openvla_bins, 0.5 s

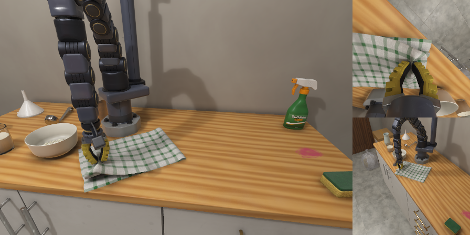R -223 113 516, -1 90 43, -90 19 -40, 3. Camera 1297, 0 -90 -43

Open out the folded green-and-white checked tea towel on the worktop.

131 118 124 128 128 128 15
